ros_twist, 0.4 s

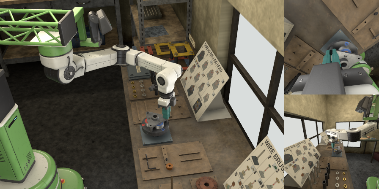R 787 108 920, 0 0 -100, -31 -95 0, 8. Base. Camera 944 -1155 1962, -17 80 -58, 98 18 -5

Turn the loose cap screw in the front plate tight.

twist: {linear: {x: 0.002, y: -0.001, z: 0.000}, angular: {x: 0.00, y: 0.00, z: -0.26}}
gripper: {position: 0.000}
cmd_vel: {linear: {x: 0.000, y: 0.000}, angular: {z: 0.000}}
